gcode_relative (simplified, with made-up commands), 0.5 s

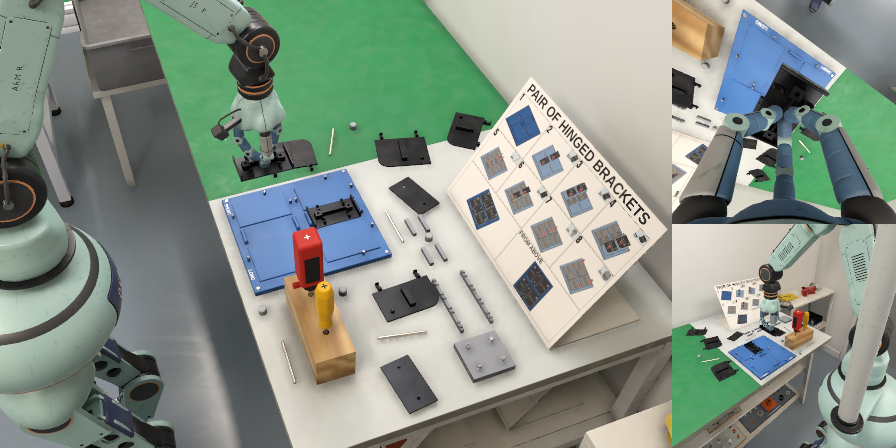R 404 57 1015, -1 -1 -100, 0 100 -1, 1, tips 0 -10 147, 7 5 146, -6 5 146. Base. Camera 194 -922 1927, 23 63 -74, 94 -34 -1

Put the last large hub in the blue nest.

G91 G1 X0.2 Y1.8 Z-98.0 A0.0 B0.0 C0.0 S0.0
